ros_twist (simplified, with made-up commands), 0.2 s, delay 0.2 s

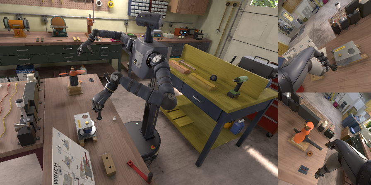R 445 -440 293, -1 0 -100, 100 -1 -1, 96, tips 15 -12 123, 21 106 124, 4 106 125, -13 107 122, -28 104 102. L 514 313 226, 0 0 -100, -98 -17 0, 6, tips 16 -33 125, 24 -55 125, 7 -55 126, -10 -43 56, -22 -42 51. Base. Camera 678 1021 821, -43 -73 -54, -89 45 11

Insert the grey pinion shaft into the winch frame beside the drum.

right_twist: {linear: {x: 0.000, y: 0.000, z: 0.000}, angular: {x: 0.00, y: 0.00, z: 0.00}}
right_gripper: {position: 0.096}
right_thumb: {thumb_x: 0.000, thumb_y: 0.000, thumb_z: 0.000}
right_index: {index_x: 0.000, index_y: 0.000, index_z: 0.000}
right_middle: {middle_x: 0.000, middle_y: 0.000, middle_z: 0.000}
right_ring: {ring_x: 0.000, ring_y: 0.000, ring_z: 0.000}
right_little: {little_x: 0.000, little_y: 0.000, little_z: 0.000}
left_twist: {linear: {x: 0.119, y: -0.148, z: -0.044}, angular: {x: -0.01, y: 0.00, z: 0.21}}
left_gripper: {position: 0.000}
left_thumb: {thumb_x: 0.000, thumb_y: 0.000, thumb_z: 0.000}
left_index: {index_x: 0.000, index_y: 0.000, index_z: 0.000}
left_middle: {middle_x: 0.000, middle_y: 0.000, middle_z: 0.000}
left_ring: {ring_x: 0.000, ring_y: 0.000, ring_z: 0.000}
left_little: {little_x: 0.000, little_y: 0.000, little_z: 0.000}
cmd_vel: {linear: {x: 0.000, y: 0.000}, angular: {z: 0.00}}
